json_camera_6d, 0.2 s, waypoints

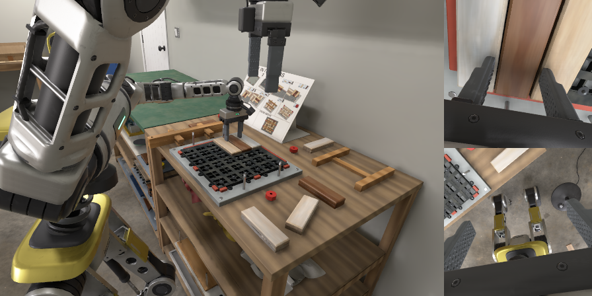R 73 -131 482, -2 89 46, 15 46 -88, 110. L 47 -48 1085, -2 89 46, -85 23 -47, 54. Base. Camera 1364, 2 -89 -46
{"right": {"position": [0.073, -0.131, 0.482], "rotation": [0.989, -0.054, 0.137, 0.146, 0.461, -0.875], "gripper": 0.110}, "left": {"position": [0.047, -0.048, 1.085], "rotation": [0.524, 0.403, -0.751, -0.852, 0.232, -0.470], "gripper": 0.054}, "base": [0.000, 0.000, 0.000]}

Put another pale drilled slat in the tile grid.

{"right": {"position": [0.073, -0.131, 0.482], "rotation": [0.989, -0.054, 0.137, 0.146, 0.461, -0.875], "gripper": 0.110}, "left": {"position": [0.051, -0.072, 1.065], "rotation": [0.509, 0.407, -0.759, -0.861, 0.225, -0.457], "gripper": 0.064}, "base": [0.000, 0.000, 0.000]}
